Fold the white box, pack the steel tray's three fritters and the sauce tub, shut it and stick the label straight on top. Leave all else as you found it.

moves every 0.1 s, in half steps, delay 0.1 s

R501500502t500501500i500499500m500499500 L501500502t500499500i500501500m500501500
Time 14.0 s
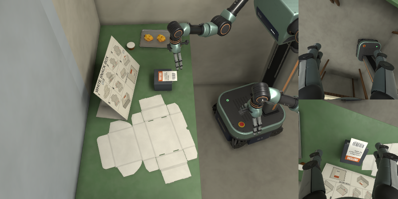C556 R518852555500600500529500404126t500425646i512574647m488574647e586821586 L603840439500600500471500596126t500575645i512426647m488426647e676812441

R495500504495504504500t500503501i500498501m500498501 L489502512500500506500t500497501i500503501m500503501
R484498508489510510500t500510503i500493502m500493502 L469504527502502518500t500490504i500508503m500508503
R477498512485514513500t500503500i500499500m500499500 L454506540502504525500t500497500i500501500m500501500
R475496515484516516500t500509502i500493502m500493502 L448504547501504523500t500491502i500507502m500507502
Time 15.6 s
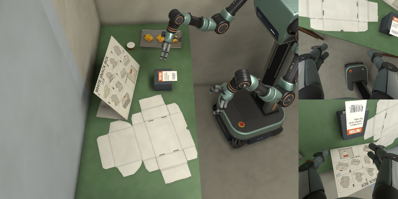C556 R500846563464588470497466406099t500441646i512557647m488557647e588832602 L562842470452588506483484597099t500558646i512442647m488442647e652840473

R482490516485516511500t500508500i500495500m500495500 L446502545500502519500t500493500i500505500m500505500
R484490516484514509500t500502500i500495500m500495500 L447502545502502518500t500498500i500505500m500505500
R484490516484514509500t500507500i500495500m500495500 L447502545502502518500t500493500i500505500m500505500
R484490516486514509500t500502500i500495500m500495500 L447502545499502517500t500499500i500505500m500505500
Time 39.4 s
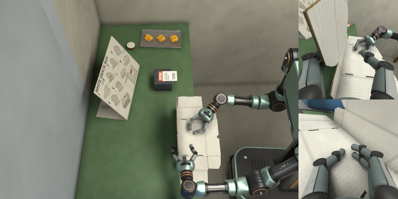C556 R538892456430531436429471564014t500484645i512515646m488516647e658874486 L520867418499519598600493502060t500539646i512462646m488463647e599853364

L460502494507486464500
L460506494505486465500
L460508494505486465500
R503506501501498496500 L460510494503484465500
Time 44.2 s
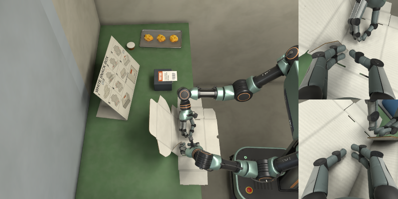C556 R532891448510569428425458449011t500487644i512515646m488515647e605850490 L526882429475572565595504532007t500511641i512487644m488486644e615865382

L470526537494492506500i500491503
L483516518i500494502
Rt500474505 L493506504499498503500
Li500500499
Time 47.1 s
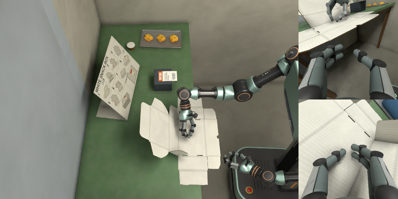C556 R532891448510569429426457449012t500486644i512515646m488515647e605850490 L584903419429525566570521568025t500522645i512479647m488480647e698860375

L462516506506504498500
L463514514508504497500
L466510524511504496500
L466504530511504494500
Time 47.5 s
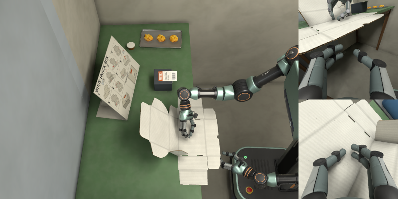C556 R532891448510569429426458448012t500486644i512515646m488515647e605850490 L575906421431521569572516567025t500522645i512479647m488480647e690865374

L475492527506504494500
L495472516496504495500
L508456506488506496500
L508450499484508495500
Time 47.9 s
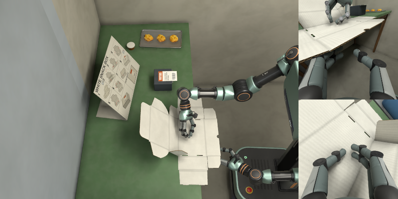C556 R532891448510569429426458448012t500486644i512515646m488515647e605850490 L572902426434523572575512565025t500522645i512479647m488480647e686867378

L497446499481508494500
L487440500483510493500i500501500
L475438502485510492500
L465446501485510492500
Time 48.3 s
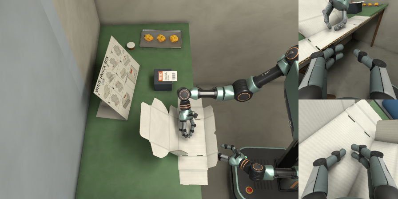C556 R532891448510569429426458448012t500486644i512515646m488515647e605850490 L572890426441535573580515558024t500522645i512481646m488480647e686867378

Rt500476505 L452452501487510492500
L442458502486512490500i500496501
L434468505484512490500i500495501
L430482504484512490500i500494501
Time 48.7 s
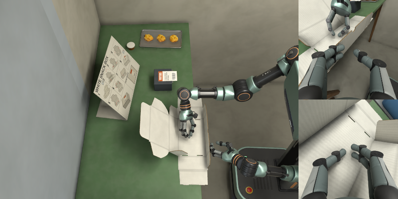C556 R532891448510569429426458448012t500486644i512515646m488515647e605850490 L562880426449546572585516550023t500522645i512482646m488482646e672872378

R506530500501502497500 L428494505486514490500i500498500m500496501
Rt500476506 L428508505487512492500i500501500
L441514505488510496500i500501500m500494501
L467512502m500493501
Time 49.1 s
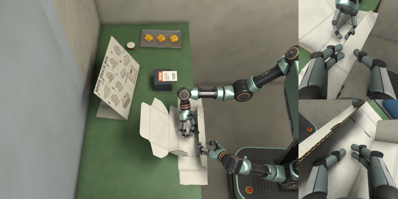C556 R532891448510569429425458449012t500486644i512515646m488515647e605850490 L549879427457556571589515542023t500522645i512479647m488484645e649874379

L498504501501500502500m500492502
L534500499508494504500m500490503
L561502499513492506500m500491502
L579514497517488507500m500494501
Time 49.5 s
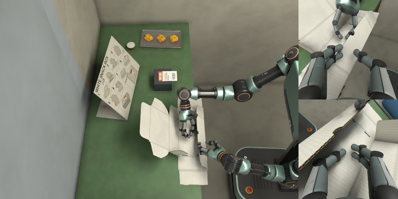C556 R532891448510569428425458449012t500486644i512515646m488515647e605850490 L551879427455554571589516544026t500522645i512479647m488478647e649874379

L587530494517486507500
L579542491514486504500m500498501
Rt500476507 L563548479509488501500m500501500
L536540456504490499500m500504499
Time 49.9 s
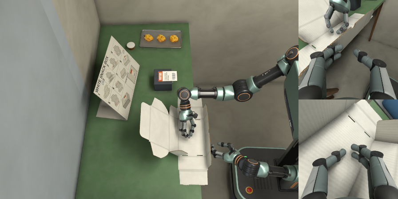C556 R532891448510569429425458449012t500486644i512515646m488515647e605850490 L566883425447545572584515553028t500522645i512479647m488474648e675871378

L515532438499490498500m500505499
L503526432497492497500
R506532500 L495520434495492497500
L489514436494492496500
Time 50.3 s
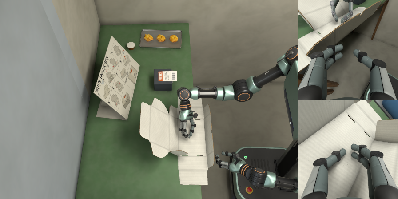C556 R532891448510569429425458449011t500486644i512515646m488515647e605850490 L571890412442546568580514559026t500522645i512479647m488479647e683867360

L486512437494494496500
L479510437495494497500
L472506440495496497500
Rt500475506 L463502447493496498500
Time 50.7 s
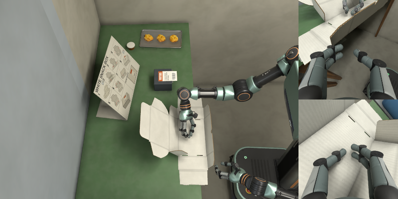C556 R532891448510569429425458449011t500486644i512515646m488515647e605850490 L568892399441550563577514562026t500522645i512479647m488479647e678860339

L457498459493498498500
L456496481493502498500
L458496506495504497500
L461500530495506497500
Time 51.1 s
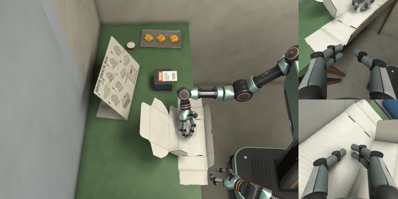C556 R532891448510569429425458449011t500486644i512515646m488515647e605850490 L561891392441553561578515561026t500522645i512479647m488479647e669856329

L473504539495506497500
L485504526
L496504508
Rt500475505 L498504501500502500500
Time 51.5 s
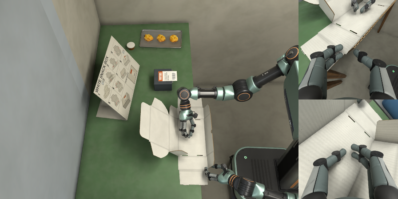C556 R532891448510569428425458449011t500486644i512515646m488515647e605850490 L555891398444556561580516558026t500522645i512479647m488479647e664865340

hold
hold
L473496507495510497500
L448488515490522495500
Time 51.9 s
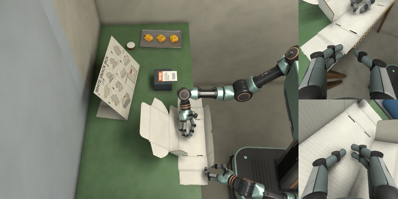C556 R532891448510569429425458449012t500486644i512515646m488515647e605850490 L555891398445556562581516557025t500522645i512479647m488479647e664865340

L435482521490528495500
L441482524489530497500
L447484532487532500500
L455484542487534504500t500499500
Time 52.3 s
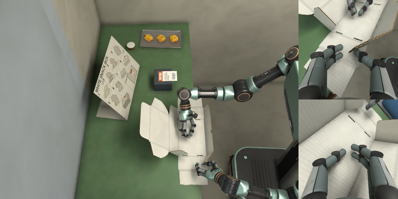C556 R532891448510569429425458449012t500486644i512515646m488515647e605850490 L543887402460562567591519537027t500523646i512479647m488479647e645869348

L467486547488534508500
L477488545490534509500t500498500
Rt500476507 L487492542490532509500
L493494542489534512500
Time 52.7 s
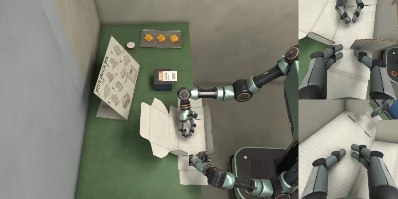C556 R532891448510569429425458449012t500486644i512515646m488515647e605850490 L537884411474566570596526512026t500522646i512479647m488479647e629869361

L498496545491534511500
L504500543491534511500
L508502542491534511500t500500499
L514504542490534509500
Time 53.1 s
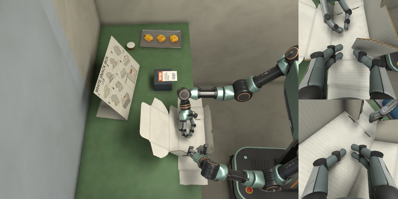C556 R532891448510569429425458449011t500486644i512515646m488515647e605850490 L538883420485569571593534486025t500521646i512479647m488479647e622868371

L520506542492536507500
L528510539493536504500
L530514534492534501500
L529516530491532497500t500501501
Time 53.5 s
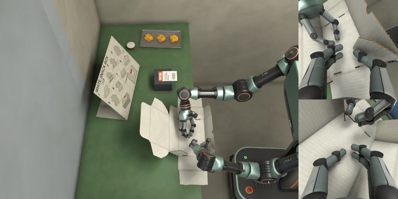C556 R532891448510569428425458449011t500486644i512515646m488515647e605850490 L543884429500573569584537460024t500520645i512479647m488479647e618867381

Rt500475506 L516510518492520496500
L503504508
L489502504499496496500t500501501
L478500509497490492500
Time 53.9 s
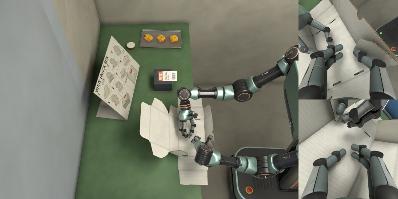C556 R532891448510569428425458449011t500486644i512515646m488515647e605850490 L546885432509576565579534449025t500521645i512479647m488479647e616865387

L470496512495490491500t500501500
L468496513495490491500t500501500
L470496510496488493500
R506528500 L470498510496488493500
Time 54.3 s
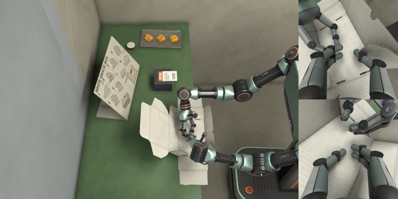C556 R532891448510569428425458449011t500486644i512515646m488515647e605850490 L541884435509577563585527454026t500522646i512479647m488479647e611862389

R504516505503504497500 L470496512495488491500
R501500515503508495500 L470496512495488491500
R497486530503514491500 L472496511496488493500t500499500
R494480546504520488500t500478502i500504500m500503499 L475494513496488493500
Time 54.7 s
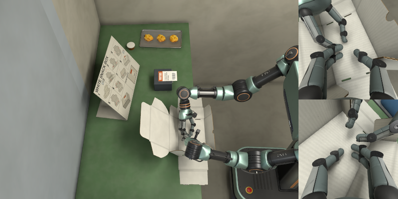C556 R531889450509570429423460451021t500477648i512515646m488515647e605850490 L534883437509579561590520461026t500522646i512479647m488479647e606858391

R489478550504528486500t500487500m500503500 L475494513494490494500
R486476547503532484500t500504498i500505500m500505500 L476496510496490493500t500503500i500498500m500497500
R485480543505532484500t500515497 L487504506496494495500
R482482542505532484500i500504500m500504500 L501514504t500504500i500497500m500497500
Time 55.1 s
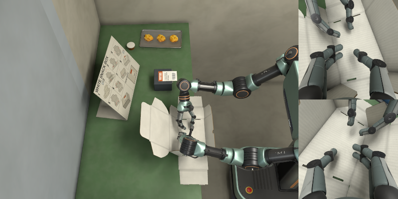C556 R528884460503571430410471467037t500465648i512519646m488519647e605851496 L529881439509580559593514467028t500523646i512478647m488478647e601854393

R482482542505534484500t500508498m500503500 L508520504499500498500t500504500i500496500m500497500
R484484541505534484500t500501499i500504501m500504500 L509520503m500497500
R484486541505532484500i500503500 L509518501t500504500i500495500m500495500
R483486539503532484500t500497499i500504500m500504500 L509518501499500498500m500497500
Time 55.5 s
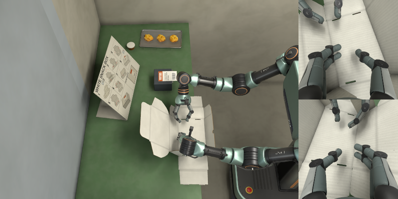C556 R524881469495574433402484489031t500475646i512523647m488523647e605850500 L530885440510580559594512467036t500527646i512475647m488474647e601854394

R483486539503532484500 L507518502t500506500i500493500m500494500
R485488539503534484500t500497500i500504500m500504500 L505520503m500495500
R485488539505534484500 L507522502497500499500
R487490536503532484500t500496500i500504500m500504500 L507524502
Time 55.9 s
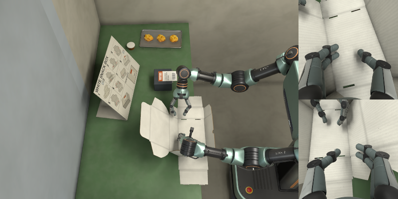C556 R520878477488577437401496513038t500472645i512527647m488527647e604849505 L531889440511581558594511467048t500533646i512468647m488469647e602855394

R484492535503532484500t500497500 L504528501
R484496535503532484500t500496500i500503500m500503500 L502530499
R483500533503532484500i500503500m500503500 L502532499t500501500
R483506533503534484500t500496500i500504500m500504500
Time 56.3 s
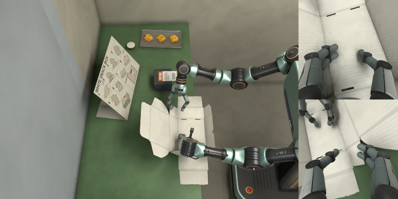C556 R517876485483580442407506536045t500468645i512531647m488531647e603847508 L531891441511581558594511467049t500533645i512467647m488467647e602854394

R481510532503534484500
R482512529501530485500 Lt500501501
R489508516501518489500
R496506506 Lt500501502
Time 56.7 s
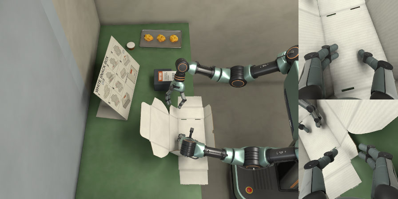C556 R513877491480583447419516556052t500465645i512534647m488534647e602845510 L531891441511581558594511467049t500534644i512467647m488468646e602854394

Lm500499501
R497504499500500500500
R497506499500502500500 Lm500499501
R490516495501506497500 L502528499
R484528489501512496500 L502524499
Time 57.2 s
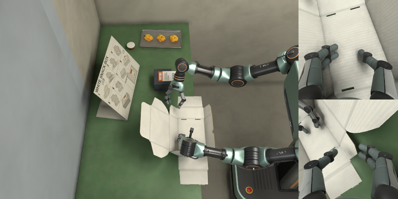C556 R513877492480583448420516557052t500465645i512534647m488534647e602844510 L531891441512581558594510467049t500533645i512467647m488468646e602854394

R485536482499516492500 Lm500498501
R496542480501516491500 L504524499t500501502
R503544478503512495500
R514540479502506499500
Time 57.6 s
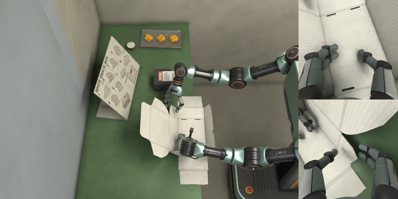C556 R511884488479584450427520565052t500465645i512534647m488534647e601845507 L531891441512581558594510467049t500534646i512467647m488468647e602854394

R534514487500500500500 L502524499t500502501
R549486496500496500500t500503500i500497500m500497500 Lm500498500
R559478499503490501500t500506499i500495499m500495499
R559484495501486502500t500513497i500490498m500490498 Lt500503501
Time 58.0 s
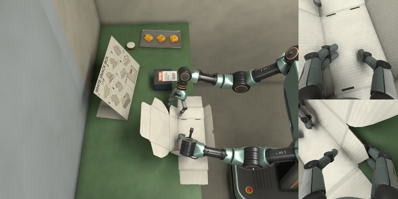C556 R517887486478585451428520566051t500465645i512534647m488534647e607852505 L531891440512581558594510467049t500533646i512467647m488468647e601854394

R544490494500484506500t500519495i500485497m500485497
R530492494501482510500t500518494i500485496m500485496
R520488489502482512500t500511496i500489497
R515484482501482515500t500500501i500496499m500499500
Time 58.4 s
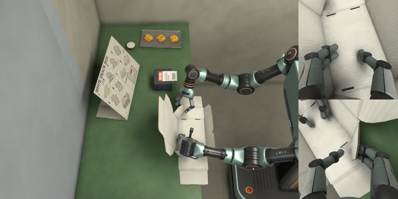C556 R527884485479584450420515558020t500484641i512523645m488520644e614858506 L531891440512581558594510467049t500533646i512467647m488468647e601854394

R509480470501482515500t500502502i500492500m500495501
R504482461501484515500t500501502i500494500m500497501
R495486447498490513500t500510497i500487497m500492498
R488496439497494511500t500510496i500486496m500492498
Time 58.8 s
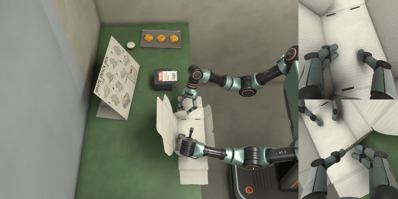C556 R530879479477582448412506548014t500486642i512520645m488514644e617860503 L531891440512581558594510467049t500533646i512467647m488467647e601854394

R479508435496498508500t500489504i500506503m500508503
R474518441497502505500i500512505
R482516464499504504500i500514505 Lt500504501
R494508487499502503500i500509502 Lt500504500m500497500
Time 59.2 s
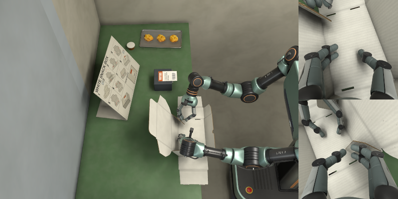C556 R526880466473580446411501546017t500483644i512517646m488517645e616860493 L531891440512581558594510467049t500533646i512467647m488467647e601854394

hold
R499504503
Ri500501500 Lm500497501
Ri500499500 L500502500500500500500
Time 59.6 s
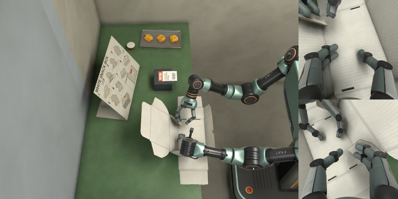C556 R525881465471579446412500547027t500478645i512525648m488520646e617860491 L531891441512581558594510467050t500534645i512467647m488467646e602854394

Lt500504502
Ri500498499 Lt500502501m500498501
Ri500498499 L502504499t500499500
Ri500498499 Lt500498500m500501500
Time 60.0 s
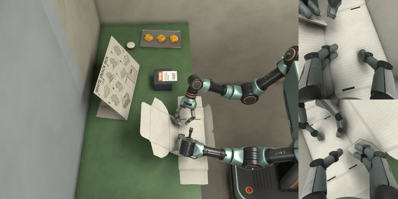C556 R525881465472579446412500547027t500478645i512524647m488520646e617860491 L531891441512581558594509467054t500537646i512467647m488465647e601854394

Ri500498500 Lt500499500m500501500
R494510487500502500500i500498500 L504510499t500495499i500503499m500504499
R484524472499508503500i500498500 L509520497501498502500t500492499i500506499m500507499
R499514471 L509524497t500490498i500507498m500508498
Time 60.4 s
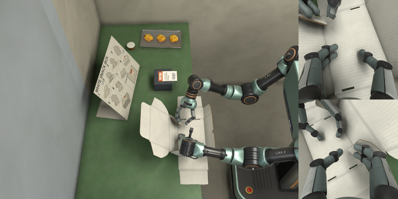C556 R524881464471579446412500547025t500478645i512521647m488520646e616860491 L531891441512581558594510467052t500535646i512468647m488465647e602854394

R530486484 L506522498499500503500t500492499i500504499m500507499
R550464505502498499500 Lt500496500i500500501m500505500
R557460519 L501522497t500498500i500497501m500503500
R554470541506498500500i500501500 Lt500499501m500501501
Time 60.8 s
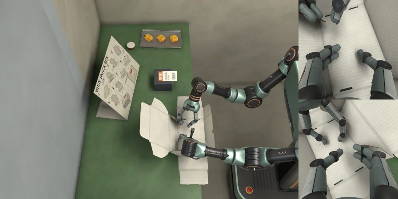C556 R529879461469579447413499550025t500478645i512520647m488520646e621862487 L532891440511581558594511467043t500531644i512473646m488469646e603855394

R551486565511500501500 Lt500500501i500497500
R548500581513502502500
R544506589515504501500 Lt500501500i500498500m500499500
R543512593518504503500
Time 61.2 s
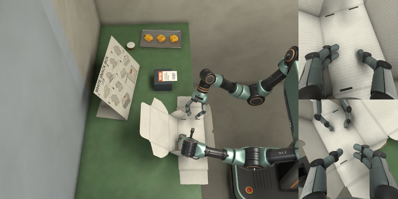C556 R540875473468582452413495550025t500478645i512521647m488520646e627866494 L532891440511581558594511467045t500531645i512470646m488469646e603855394

R540514594520504502500 Lt500501501
R537514585517504501500
R531514576515504501500 Li500499500
R521510550511504501500 Lt500502501
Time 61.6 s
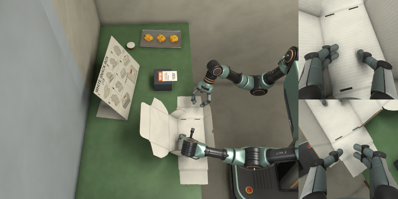C556 R549877493465587464415487551025t500478645i512521647m488520646e637868512 L532891440511581558594511467046t500531644i512469646m488469646e603855394

R507506521
R501504502502500499500
hold
hold
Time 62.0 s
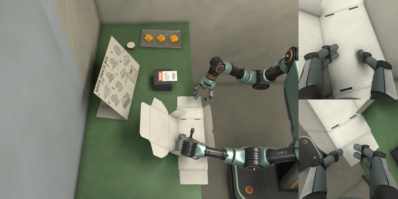C556 R552878500464588469416484552025t500478645i512521647m488520646e641868519 L532891440511581558594511467046t500531644i512468646m488469646e603855394

R498502501
R503506503
R518518511502498499500
R535530516503498497500
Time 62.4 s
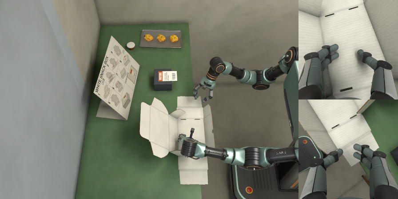C556 R552878500464588469416484552025t500478645i512521647m488520646e641868519 L532891440511581558594511467046t500531644i512468646m488469646e603855394

R544538513503498497500
R544542505
R540544495502498499500
R528540484
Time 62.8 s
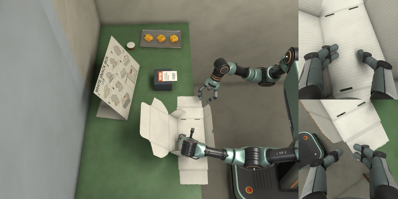C556 R561885502466589470415484550025t500478645i512521647m488520646e651868524 L532891440511581558594511467046t500531644i512468646m488469646e603855394

R508528474500502500500
R494516468498504501500
R483506468
R474500473498502501500
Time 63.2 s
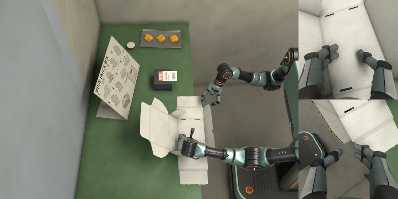C556 R564891499465589471415484551025t500478645i512521647m488520646e656871517 L532891440511581558594511467046t500531644i512468646m488469646e603855394

R467492482496500501500
R461486490499496503500
R453482492499492503500
R448480490499490503500
